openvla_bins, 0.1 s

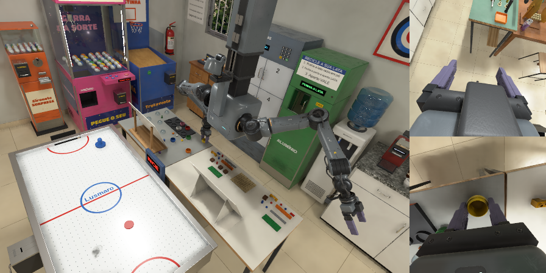R -1 32 2119, -13 79 59, 64 52 -56, 47. L 698 405 1068, 38 92 4, -73 33 -60, 94. Base. Camera 1322, 13 -79 -60

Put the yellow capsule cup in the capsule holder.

114 117 133 128 128 128 114 128 128 128 128 128 128 255 128 128 128
